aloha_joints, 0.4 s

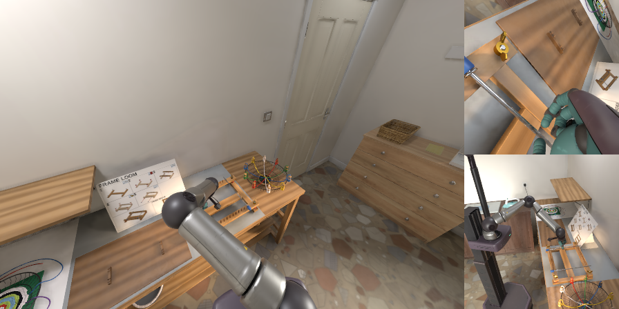R joints -44 74 -47 78 -90 -65 28, 581 221 67, 30 -10 -95, -37 91 -21, 7, tips 17 31 106, 18 63 108, 6 44 73, -10 41 63, -21 39 58. Torso joints 850. Base. Camera 29 140 889, 78 -15 -60, -19 -98 0
[-0.761, 1.298, -0.816, 1.368, -1.563, -1.139, 0.481, 0.08, 0.017, 0.031, 0.106, 0.018, 0.063, 0.108, 0.006, 0.044, 0.073, -0.010, 0.041, 0.063, -0.021, 0.039, 0.058, 0.850, 0.000, 0.000, 0.000]

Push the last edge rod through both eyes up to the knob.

[-0.821, 1.147, -0.881, 1.486, -1.642, -1.195, 0.505, 0.07, 0.017, 0.031, 0.106, 0.018, 0.063, 0.108, 0.006, 0.044, 0.074, -0.010, 0.041, 0.065, -0.021, 0.039, 0.059, 0.850, 0.000, 0.000, 0.000]
